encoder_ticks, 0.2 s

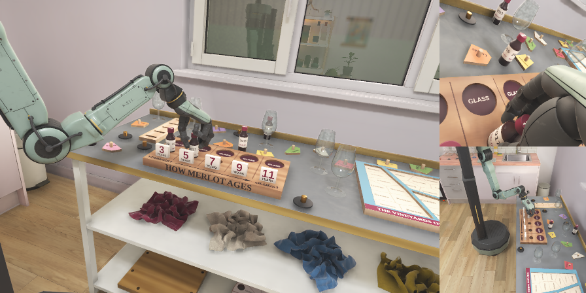R joints 55 12 112 -7 -87 13, 390 -457 76, 2 1 -100, 35 -94 0, 25, tips 19 32 149, 31 75 150, 8 77 149, -14 52 67. Torso joints 585. Base. Camera -503 -514 436, 92 -3 -38, 0 -100 8
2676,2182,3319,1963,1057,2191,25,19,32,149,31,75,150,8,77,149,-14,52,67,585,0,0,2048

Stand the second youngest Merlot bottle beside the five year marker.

2676,2182,3319,1963,1058,2191,11,19,34,148,31,74,150,8,76,148,-14,51,67,585,0,0,2048
